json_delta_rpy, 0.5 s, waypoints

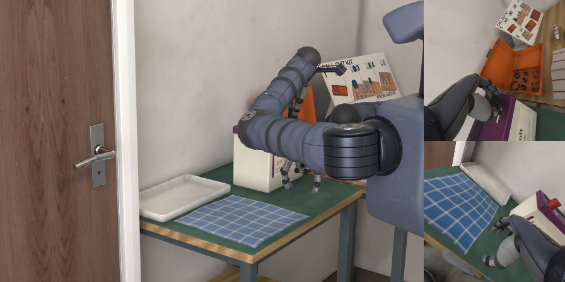R 421 32 67, -1 -1 -100, 91 41 -1, 60, tips 15 9 124, 23 84 125, 6 84 126, -10 41 66, -21 40 59. L 636 -123 209, 22 -2 -98, -84 51 -20, 21, tips 15 -29 124, 24 -64 125, 6 -66 124, -10 -43 56, -22 -42 51. Base. Camera -884 1220 687, 79 -55 -27, -57 -82 0

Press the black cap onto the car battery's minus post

{"right": {"position": {"x": 0.4, "y": -0.4, "z": 0.1}, "thumb": {"thumb_x": 0.1, "thumb_y": 0.1, "thumb_z": 0.3}, "index": {"index_x": 0.9, "index_y": -0.5, "index_z": 1.0}, "middle": {"middle_x": 0.0, "middle_y": 0.2, "middle_z": 0.0}, "ring": {"ring_x": -0.1, "ring_y": 0.0, "ring_z": 0.0}, "little": {"little_x": -0.4, "little_y": 0.0, "little_z": -0.6}}, "left": {"position": {"x": -0.2, "y": -0.3, "z": -13.7}, "rotation": {"roll": 0.2, "pitch": -0.1, "yaw": -0.4}, "grip": 0.05, "thumb": {"thumb_x": 2.7, "thumb_y": -23.9, "thumb_z": -8.6}, "index": {"index_x": -2.2, "index_y": 12.7, "index_z": -4.1}, "middle": {"middle_x": -0.3, "middle_y": 12.3, "middle_z": -4.8}, "ring": {"ring_x": 0.4, "ring_y": 1.4, "ring_z": 1.2}, "little": {"little_x": 0.6, "little_y": 0.8, "little_z": 0.4}}, "base": {"forward": 0.1, "left": 0.0, "turn_left": 0.0}}
